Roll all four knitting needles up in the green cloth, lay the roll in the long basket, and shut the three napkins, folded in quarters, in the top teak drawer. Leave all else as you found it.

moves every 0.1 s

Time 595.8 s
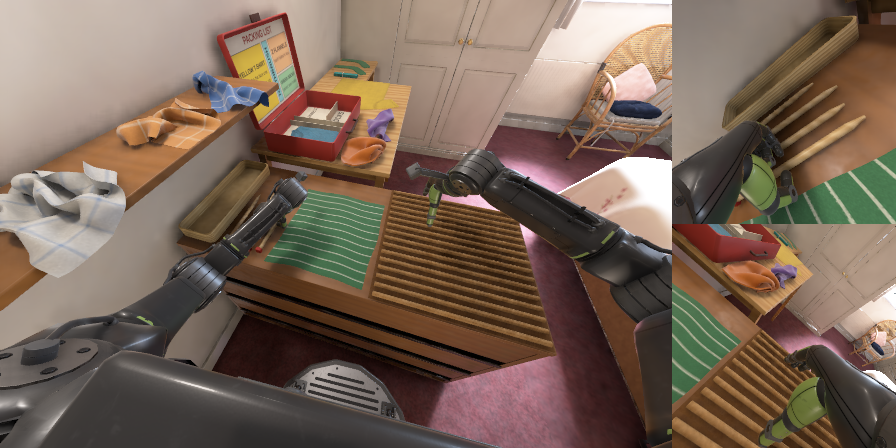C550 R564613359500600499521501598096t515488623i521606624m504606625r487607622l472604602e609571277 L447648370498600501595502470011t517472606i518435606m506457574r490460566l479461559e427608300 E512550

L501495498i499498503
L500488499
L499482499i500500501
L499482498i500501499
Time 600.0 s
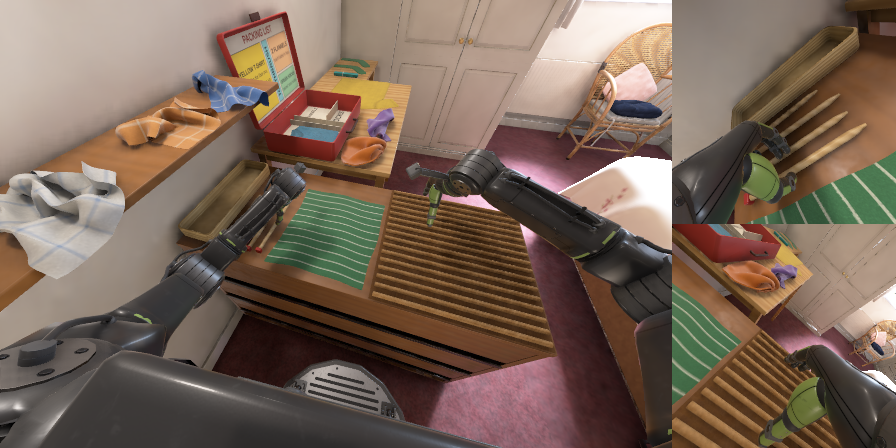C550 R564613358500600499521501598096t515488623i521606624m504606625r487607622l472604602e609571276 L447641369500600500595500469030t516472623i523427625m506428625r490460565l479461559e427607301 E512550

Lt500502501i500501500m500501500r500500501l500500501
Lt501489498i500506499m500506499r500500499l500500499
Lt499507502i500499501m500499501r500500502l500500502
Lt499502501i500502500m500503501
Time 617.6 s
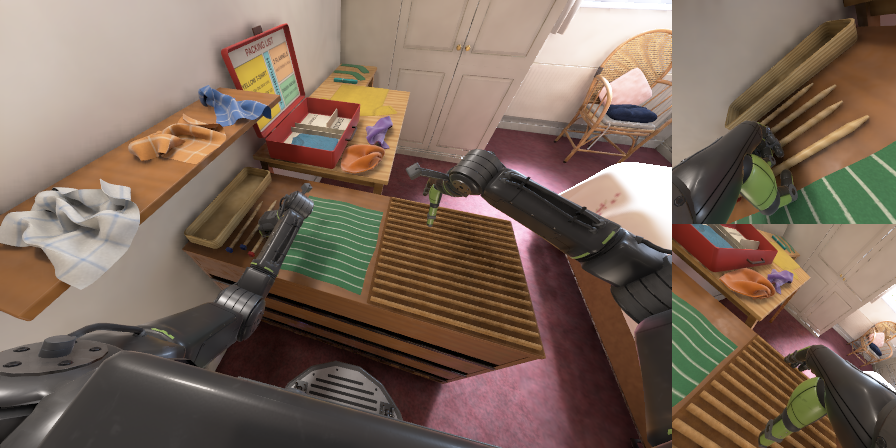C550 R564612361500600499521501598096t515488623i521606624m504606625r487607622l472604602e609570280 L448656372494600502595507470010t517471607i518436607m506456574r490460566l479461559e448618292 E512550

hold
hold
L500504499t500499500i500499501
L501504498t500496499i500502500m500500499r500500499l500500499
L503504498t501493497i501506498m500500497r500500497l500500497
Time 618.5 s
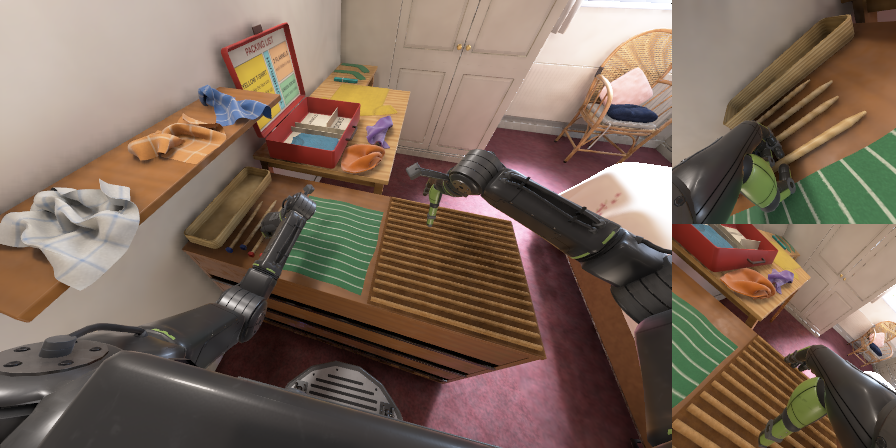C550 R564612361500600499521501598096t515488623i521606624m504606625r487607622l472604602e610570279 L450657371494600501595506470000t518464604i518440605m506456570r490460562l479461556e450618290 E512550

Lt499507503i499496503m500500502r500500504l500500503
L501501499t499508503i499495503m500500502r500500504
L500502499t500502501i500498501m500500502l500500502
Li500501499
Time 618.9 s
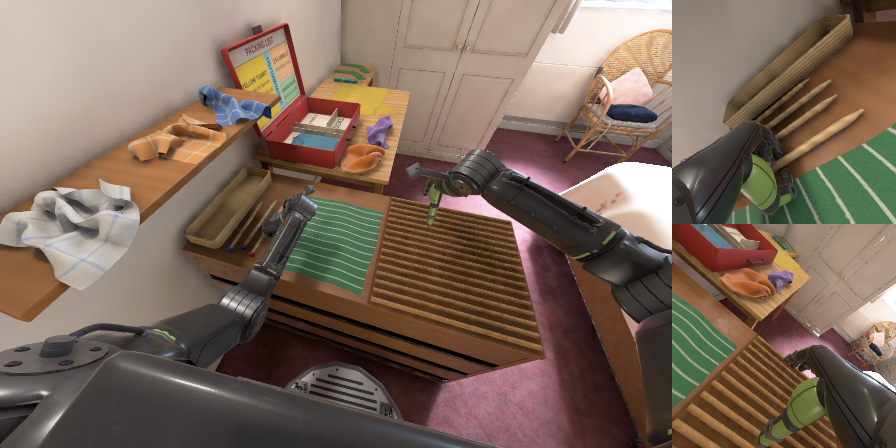C550 R564612361500600499521501598096t515488623i521606624m504606625r487607622l472604602e610570279 L451657371495600502595506470008t517469606i518436608m506457573r490460566l479461560e450618290 E512550

Lm500500502
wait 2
Lt500496500i500505500
hold
Lt500496500i500505500
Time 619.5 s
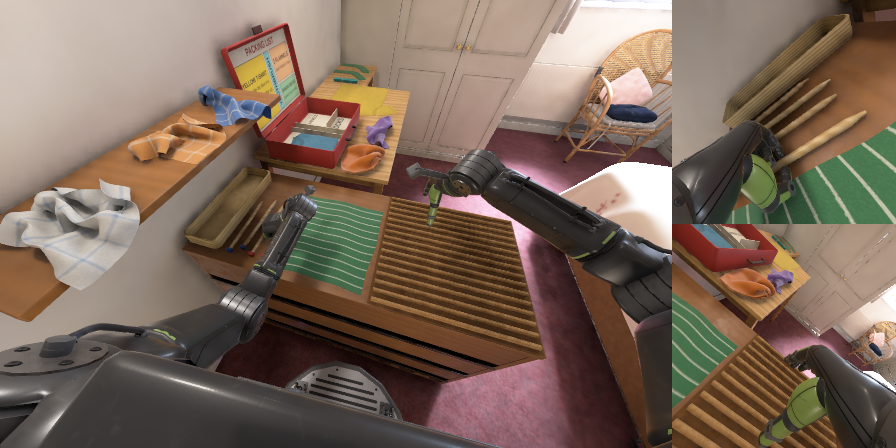C550 R564612361500600499521501598096t515488623i521606624m504606625r487607622l472604602e609570279 L451657371495600502595506470002t517466606i518441608m506457574r490460566l479461560e450618291 E512550

Li501505500
Lt500501500i500502499l500500499
Lt501499499i501503498m500500497r500500497l500500497
Lt501498498l501500497
Lt501496499i501504499m500500497r500500497
Lt500497499m500500497r500500497l501499498
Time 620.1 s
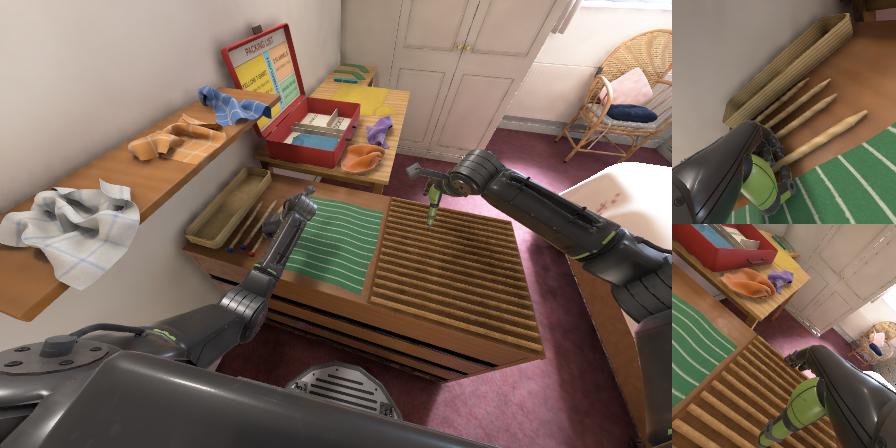C550 R564612361500600499521501598096t515488623i521606624m504606625r487607622l472604602e610570279 L451657370495600502595506470001t518466605i519443607m506457571r490460563l479461557e450618290 E512550

Lm500500497l500500498
Lm500500497r500500497l500500498
Lm500500497r500500497l500500498
hold
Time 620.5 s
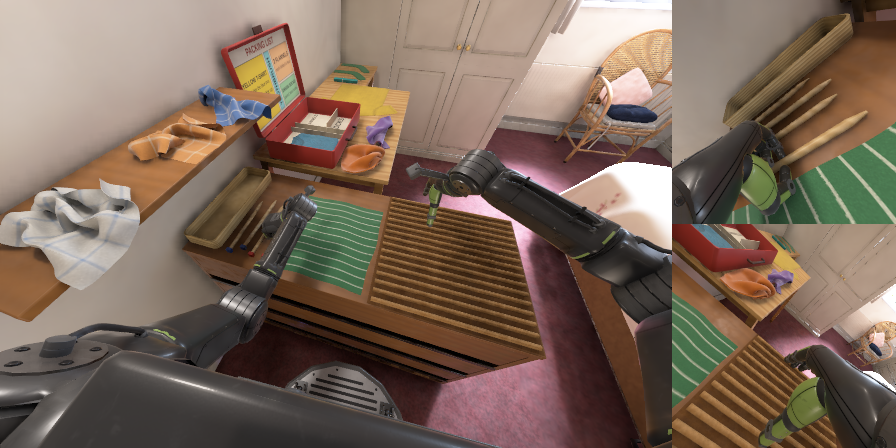C550 R564612361500600499521501598096t515488623i521606624m504606625r487607622l472604602e610570279 L451657371495600502595506470001t518466606i519443608m506457567r490460560l479460554e450618290 E512550

Lm500499498r500499498l500499498
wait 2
L500497500i500504498m500500499r500498499
L500493500
L500489500
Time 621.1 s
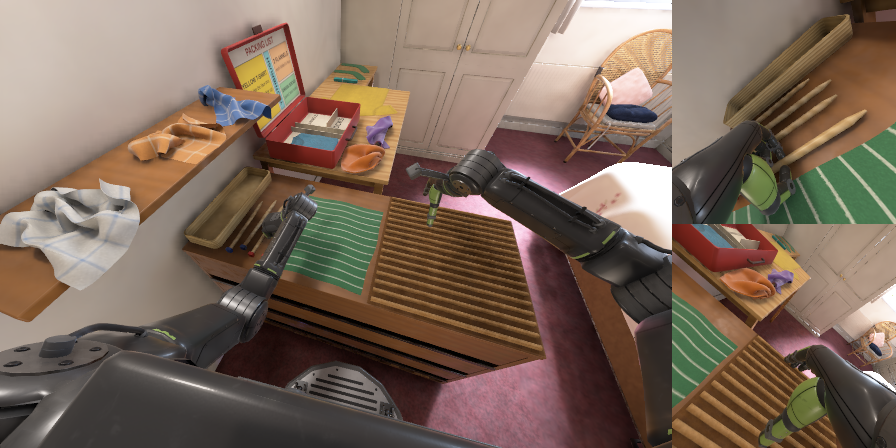C550 R564612361500600499521501598096t515488623i521606624m504606625r487607622l472604602e610570279 L451656371495600501595506470001t518466606i518443608m506456564r490458557l478459552e450618291 E512550

L499488499
L499487499
L499488499
L500490499
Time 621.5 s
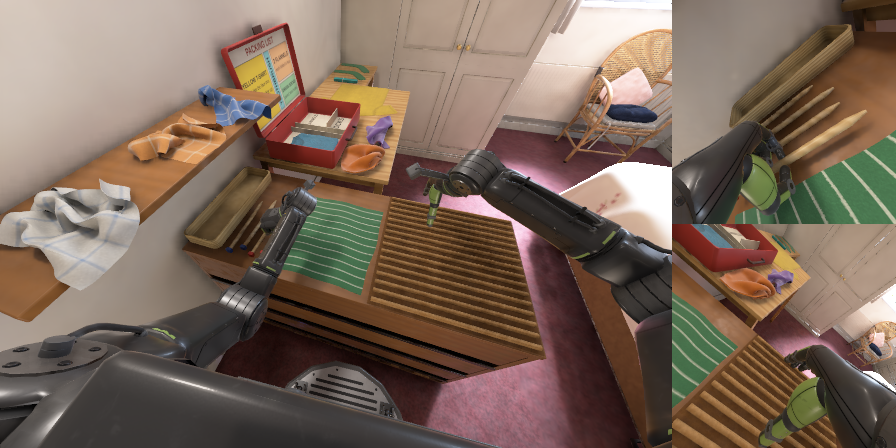C550 R564612361500600499521501598096t515488623i521606624m504606625r487607622l472604602e610570279 L451651371495600502595506470001t518466606i518443608m506456564r490457557l478459552e450618291 E512550

L500492499
hold
hold
hold
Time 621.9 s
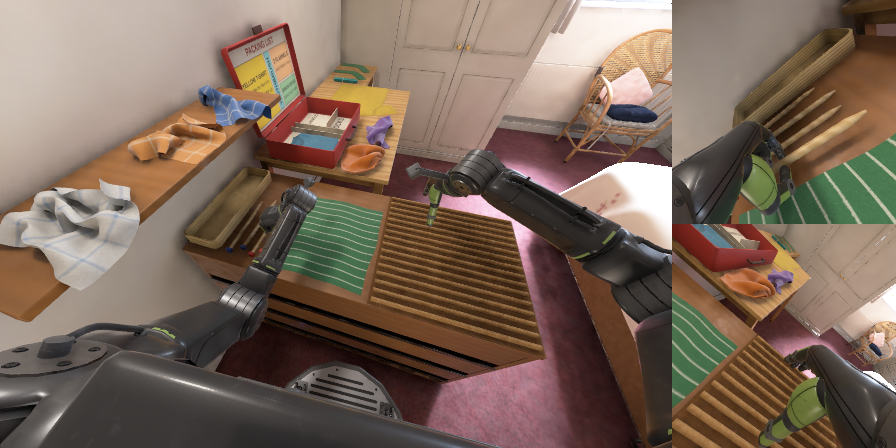C550 R564612361500600499521501598096t515488623i521606624m504606625r487607622l472604602e610570279 L451650370495600502595506470001t518466606i518443608m506456564r490457557l478459552e450617292 E512550

L502499498500503500500
L505498497500507500500
L507497496500510500500
L509497496500511499500
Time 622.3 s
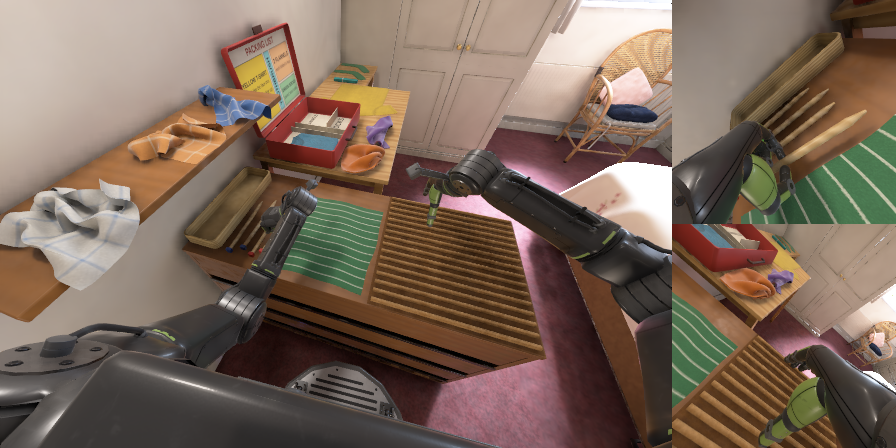C550 R564612361500600499521501598096t515488623i521606624m504606625r487607622l472604602e610570279 L453649370495600502592506461001t518466606i518443608m506456564r490457557l478459552e449619290 E512550

L510497496500512499500
L510497495500513500500
L510497495500514500500
L511497494500514499500
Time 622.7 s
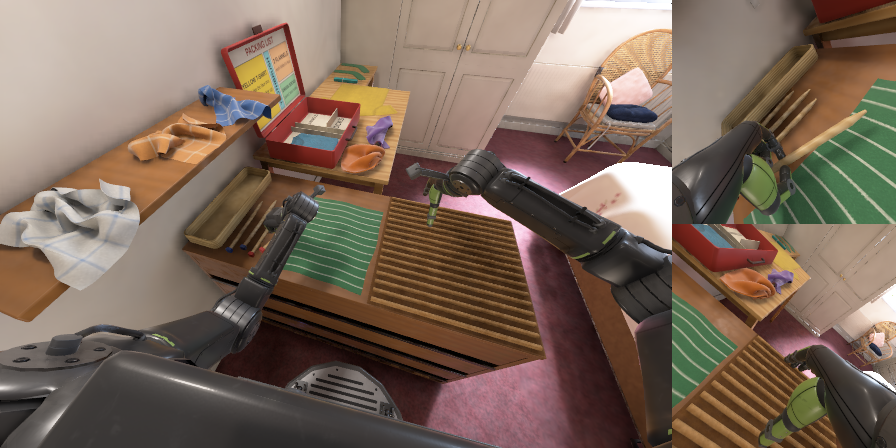C550 R564612361500600499521501598096t515488623i521606624m504606625r487607622l472604602e610570279 L457648368496600502583505444001t518466606i518443608m506456564r490457557l478459552e446621286 E512550

L512497495500514499500
L512497495500515500500e490503495
L512497494500515500500e488502496
L512498494500515500500e486500497
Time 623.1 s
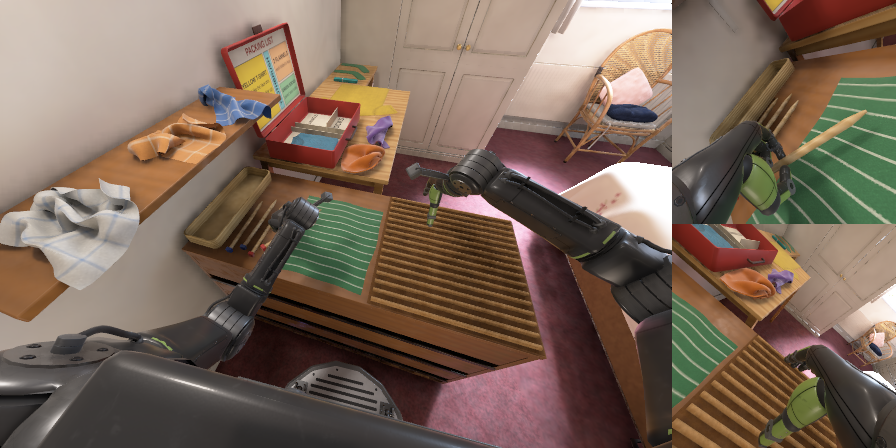C550 R564612361500600499521501598096t515488623i521606624m504606625r487607622l472604602e610570279 L463647366497600503568505427001t518466606i518443608m506456564r490457557l478459552e442622283 E512550

L512498494500515499500e487500497
L511498495500514499500
L511499494500514500500
L512500494500515500500
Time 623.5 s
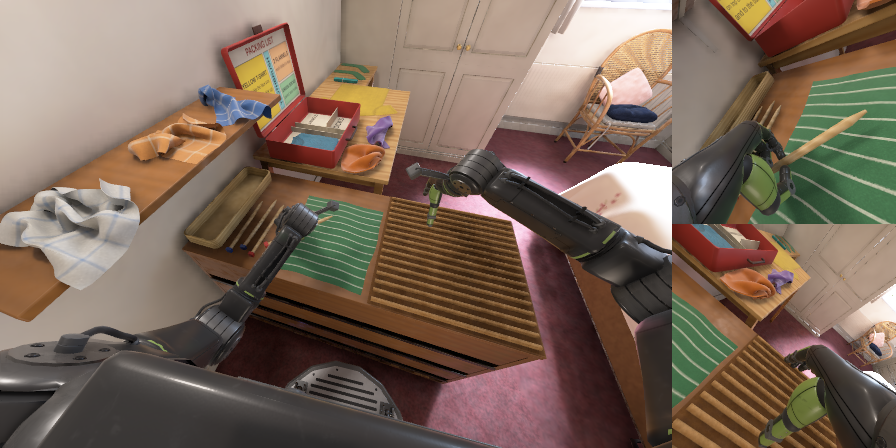C550 R564612361500600499521501598096t515488623i521606624m504606625r487607622l472604602e610570279 L468647364498600503553504415001t518466606i518443608m506456564r490457557l478459552e438622282 E512550

L513500493500516500500
L514500492500517500500
L514500492500518500500
L514501492500518500500
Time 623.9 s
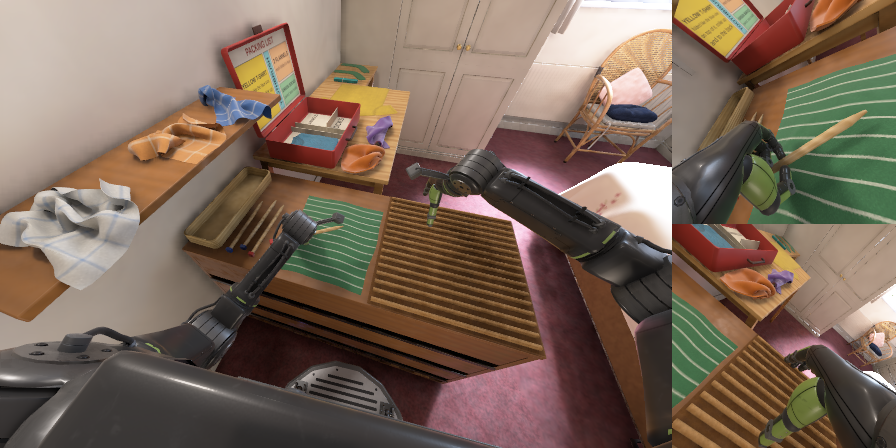C550 R564612361500600499521501598096t515488623i521606624m504606625r487607622l472604602e610570279 L474648361498600504531504405001t518466606i518443608m506456564r490457557l478459552e434623279 E512550

L514501492500518499500
L515502491500518499500
L514501492500517500500
L513502492500517500500
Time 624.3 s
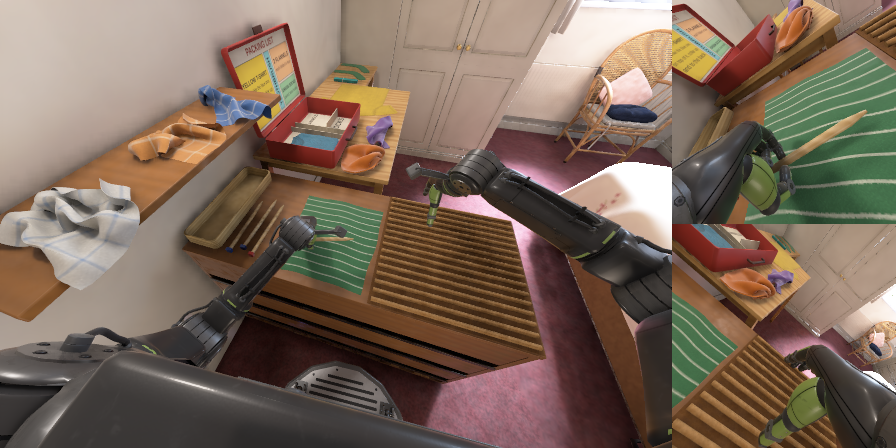C550 R564612361500600499521501598096t515488623i521606624m504606625r487607622l472604602e610570279 L481649357499600504501504400001t518466606i518443608m506456564r490457557l478459552e429622278 E512550

L513502493500516500500
L511502493500514500500e491496503
L510502494500511499500e492496503
L508502495500509499500
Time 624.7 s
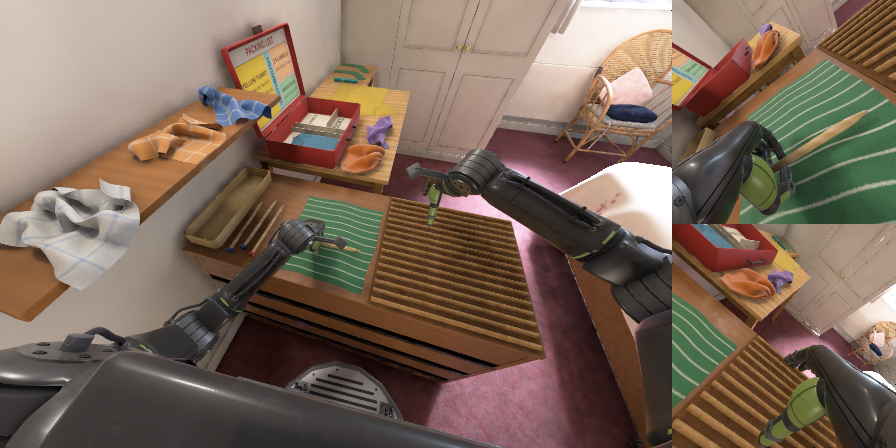C550 R564612361500600499521501598096t515488623i521606624m504606625r487607622l472604602e610570279 L485650355500600504481504402001t518466606i518443608m506456564r490457557l478459552e426621279 E512550

L506502496500507500500
L504503497500505500500
L502504498500503500500
L501504499500502500500
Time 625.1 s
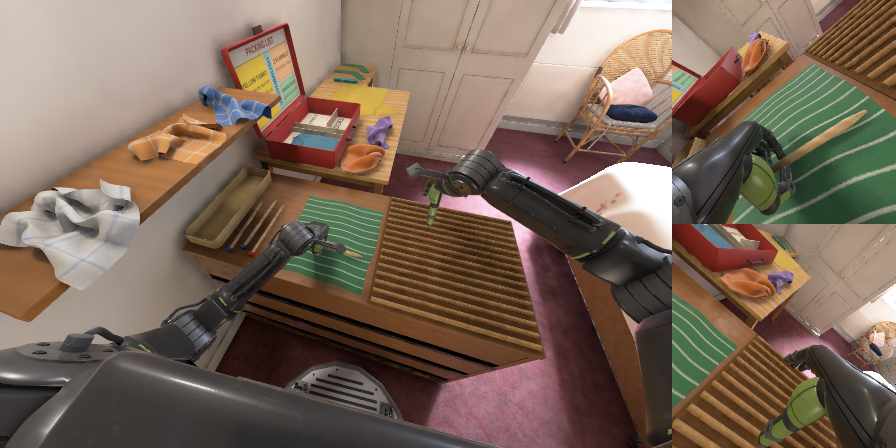C550 R564612361500600499521501598096t515488623i521606624m504606625r487607622l472604602e610570279 L488652354501600504471504404001t518466606i518443608m506456564r490457557l478459552e425621279 E512550

L500505499
L500506499
L501506499
L501505499
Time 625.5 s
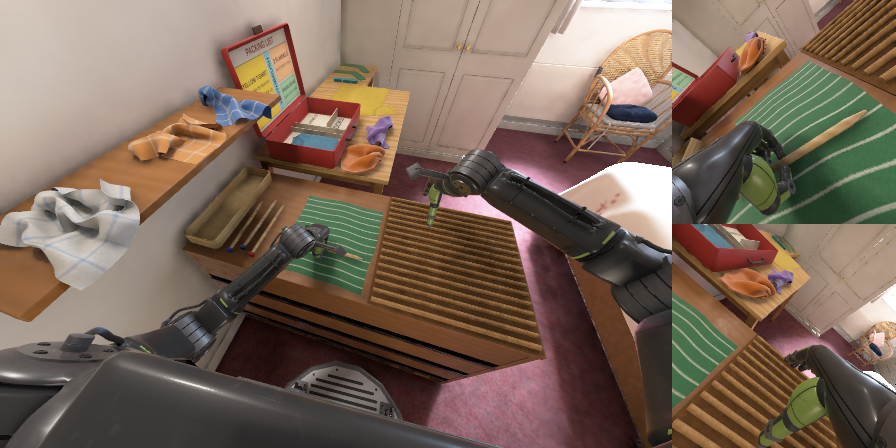C550 R564612361500600499521501598096t515488623i521606624m504606625r487607622l472604602e610570279 L489655353500600503471503404001t518466606i518443608m506456564r490457557l478459552e425621278 E512550

L500504499500501500500
L500503499
hold
hold
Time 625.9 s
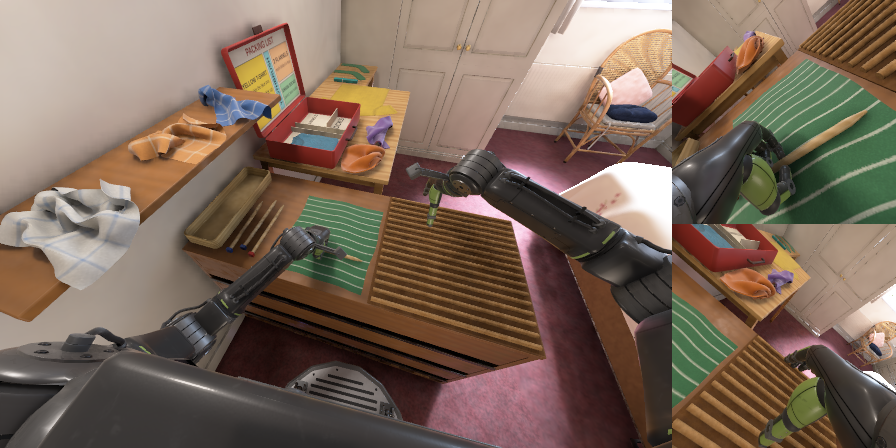C550 R564612361500600499521501598096t515488623i521606624m504606625r487607622l472604602e610570279 L489657353500600503470503405001t518466606i518443608m506456564r490457557l478459552e425621278 E512550

hold
Lt500499500i500502499
Lt501500500i500501500
Lt500502500i500498500
Lt500505501i500496500
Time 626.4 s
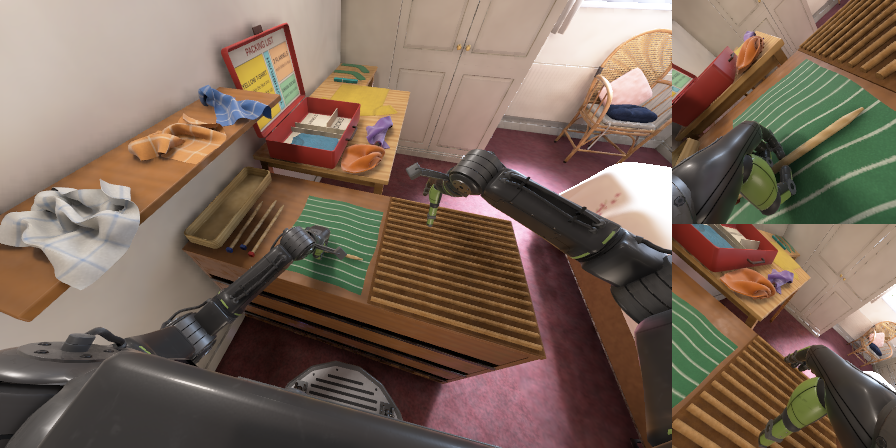C550 R564612361500600499521501598096t515488623i521606624m504606625r487607622l472604602e610570279 L489657353500600503470503405002t518466606i518442608m506456564r490457557l478459552e425621278 E512550

Lt499507501i499492499m500500503r500501502l500500502
Lt499504500m500501506r500502503
Lt500500499i500497500m500501507r500503504l501502505
Lm500500506r500501505
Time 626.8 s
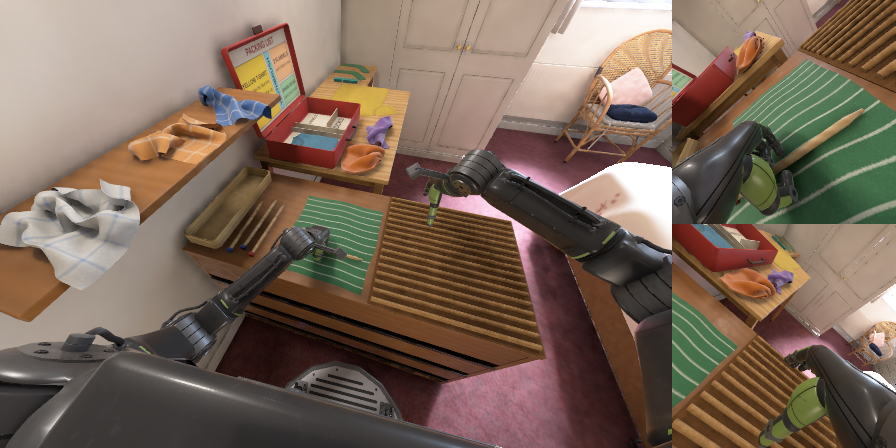C550 R564612361500600499521501598096t515488623i521606624m504606625r487607622l472604602e610570279 L489657353500600503470503405012t517472607i517435607m506457569r490459560l478459554e425621278 E512550

Lt500499500r500500504l500500503
Lm500500502r500499503l500500502
Li499500500r500500502l500500502
Lr500500502
hold
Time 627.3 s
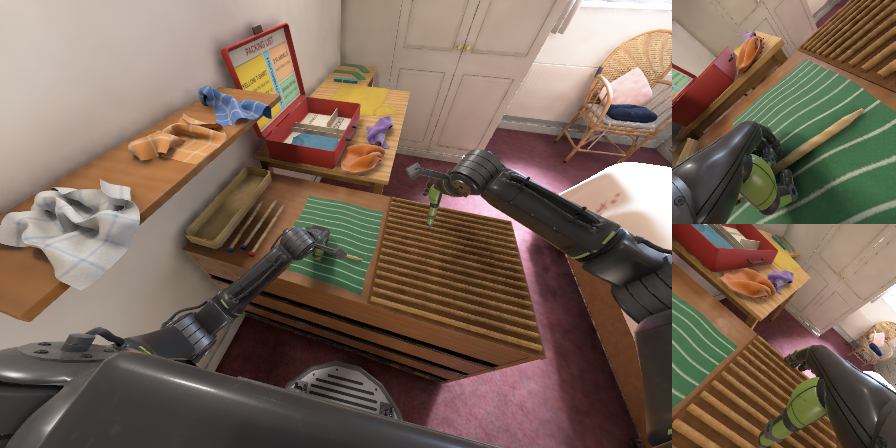C550 R564612361500600499521501598096t515488623i521606624m504606625r487607622l472604602e610570279 L489657353500600503470503405010t517471606i517435608m506457574r490460566l479461559e425621278 E512550

hold
L500495500
L500491500
L500488499
L499487499
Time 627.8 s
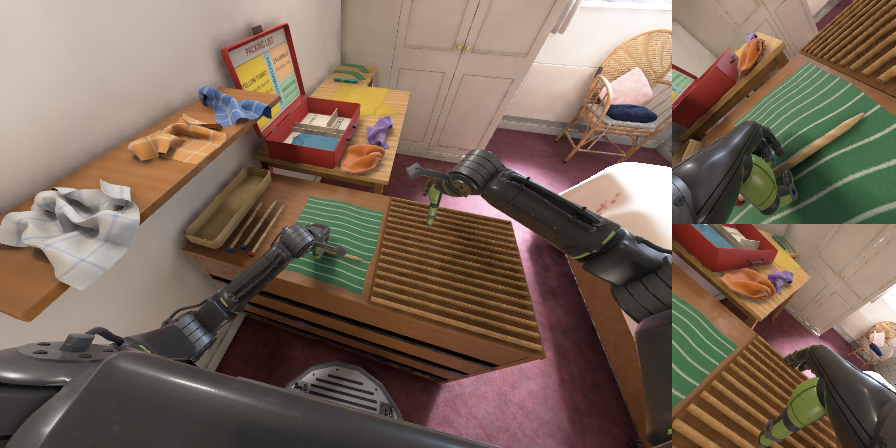C550 R564612361500600499521501598096t515488623i521606624m504606625r487607622l472604602e610570279 L489654353501600503470503405010t517471606i517435608m506457574r490460566l479461559e425621279 E512550

L499488499
L499490500
L498492500500498500500
L496494501500496500500
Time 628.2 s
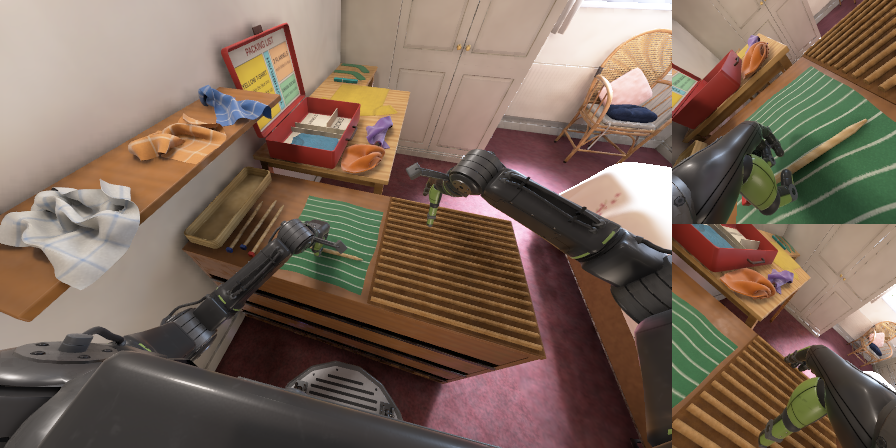C550 R564612361500600499521501598096t515488623i521606624m504606625r487607622l472604602e610570279 L488650354500600504471504404010t517471606i517435608m506457574r490460566l479461559e425620280 E512550

L493496502500493500500
L489496504501490500500
L486496505501487500500
L484496507500485500500
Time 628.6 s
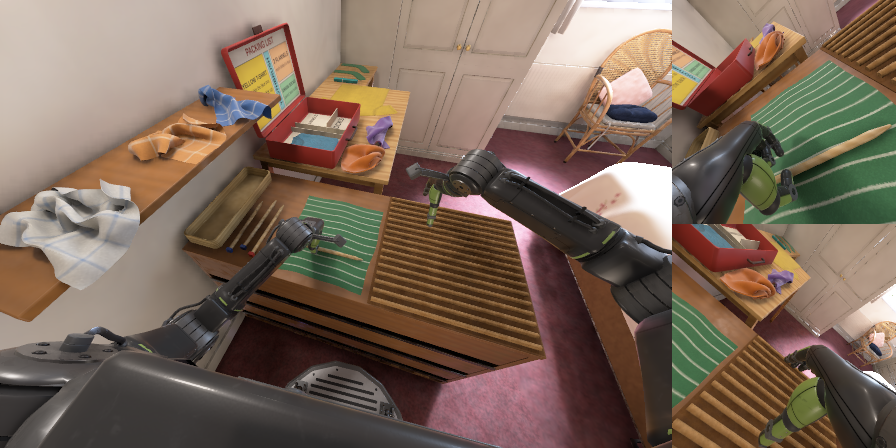C550 R564612361500600499521501598096t515488623i521606624m504606625r487607622l472604602e610570279 L484648356500600504485504401010t517471606i517435608m506457574r490460566l479461559e426621279 E512550

L482497507500483500500
L480497508501482500500
L479497508501481500500
L479497508501481500500
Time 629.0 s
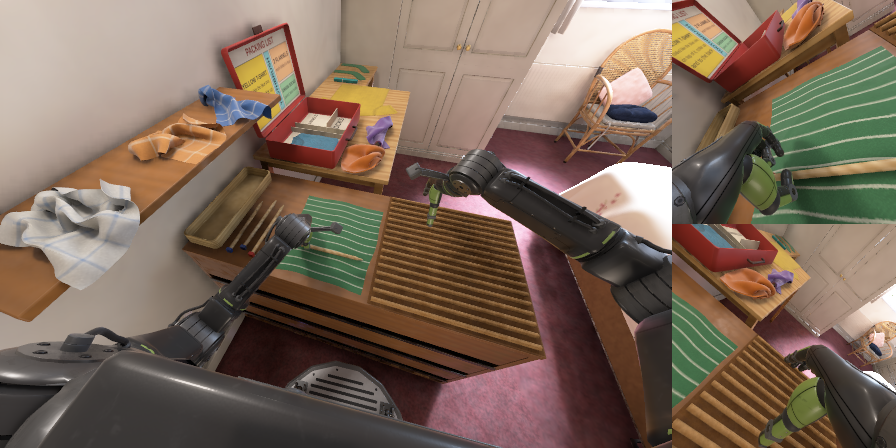C550 R564612361500600499521501598096t515488623i521606624m504606625r487607622l472604602e610570279 L475647359499600505512505401010t517471606i517435608m506457574r490460566l479461559e429622278 E512550

L479497508501481500500
L479498508500482500500
L481498508500483501500
L482498507500484501500
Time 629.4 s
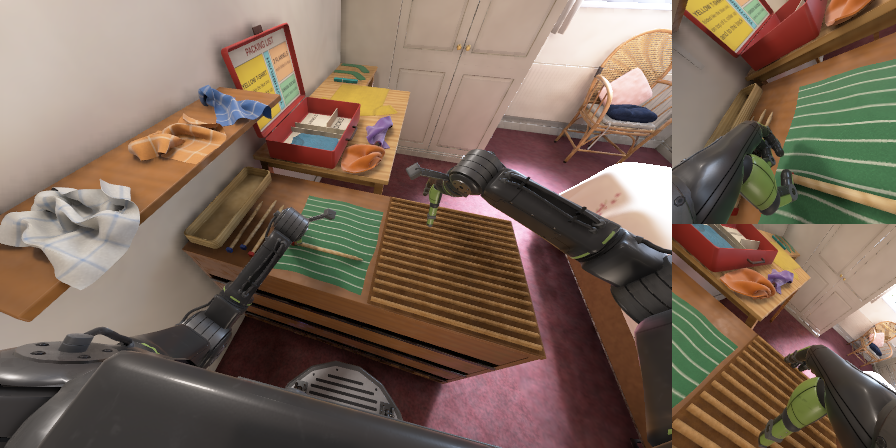C550 R564612361500600499521501598096t515488623i521606624m504606625r487607622l472604602e610570279 L466647363498600505538505408010t517471606i517435608m506457574r490460566l479461559e432623280 E512550

L483499506500484500500e505498507
L483499506501485500500
L482500506501485500500
L482500506500484500500
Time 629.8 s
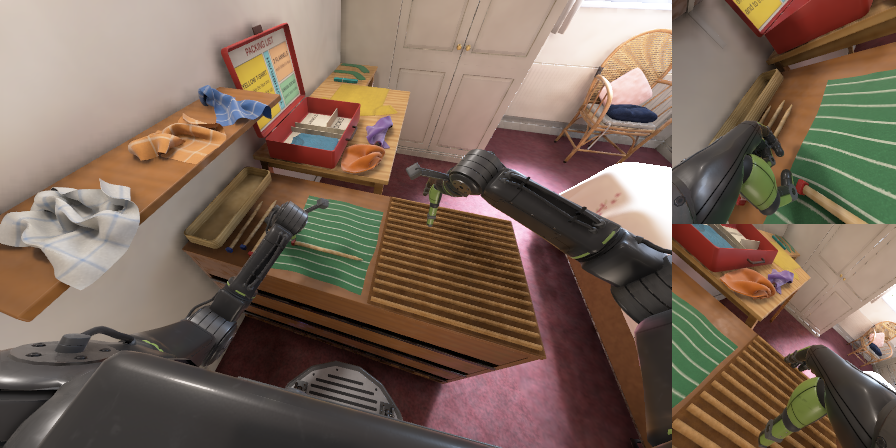C550 R564612361500600499521501598096t515488623i521606624m504606625r487607622l472604602e610570279 L460647366497600505556506418010t517471606i517435608m506457574r490460566l479461559e435622282 E512550

L482500506500484500500
L482501506500484500500
L481501506500484500500
L481501506500485500500
